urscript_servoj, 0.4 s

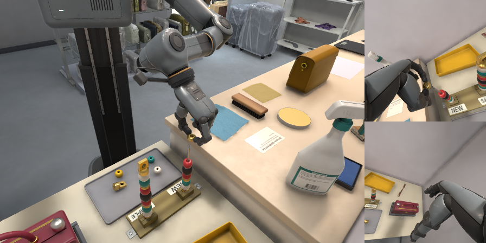R joints 77 64 -36 101 -109 98 -134, 549 -130 551, 0 0 -100, 100 0 0, 96, tips 17 -13 122, 29 106 123, 6 107 125, -18 107 121. L joints 28 50 -42 113 17 -92 86, 580 242 231, 2 1 -100, -82 -58 -2, 8, tips 17 -29 108, 25 -61 109, 6 -45 63, -13 -42 57. Torso joints 793. Base. Camera 977 97 606, -76 22 -61, 24 97 4
servoj([1.3473, 1.1166, -0.6236, 1.7588, -1.9039, 1.7140, -2.3330]) # right
rq_move(0) # right
set_thumb([0.017, -0.013, 0.122]) # right
set_index([0.029, 0.106, 0.123]) # right
set_middle([0.006, 0.107, 0.125]) # right
set_ring([-0.018, 0.107, 0.121]) # right
servoj([0.4853, 0.8683, -0.7393, 1.9711, 0.2986, -1.6072, 1.4944]) # left
rq_move(235) # left
set_thumb([0.017, -0.029, 0.108]) # left
set_index([0.025, -0.061, 0.109]) # left
set_middle([0.006, -0.045, 0.063]) # left
set_ring([-0.013, -0.042, 0.057]) # left
set_torso([0.793])
set_base([0.000, 0.000, 0.0000])

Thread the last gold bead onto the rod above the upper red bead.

servoj([1.3476, 1.1166, -0.6234, 1.7575, -1.9036, 1.7141, -2.3341]) # right
servoj([0.5050, 0.8595, -0.7749, 1.9463, 0.2940, -1.5931, 1.5159]) # left
rq_move(255) # left
set_thumb([0.018, -0.035, 0.105]) # left
set_index([0.025, -0.054, 0.106]) # left
set_base([0.000, 0.000, 0.0003])
